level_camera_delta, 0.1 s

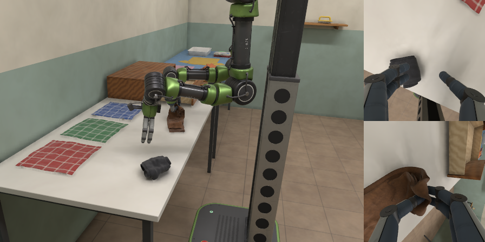R -14 565 1639, 22 70 68, 22 -72 66, 0, tips 0 -6 140, 12 10 144, -12 9 144. L -128 505 1108, -14 99 -2, -15 0 99, 59, tips 0 39 146, 12 -38 147, -12 -38 146. Base. Camera 642, 1 37 93, 100 -3 0

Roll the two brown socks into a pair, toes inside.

R498499494512494496500t500518489i500482491m500482491 L500500500500500500501t500500500i500500500m500500500 B500500500
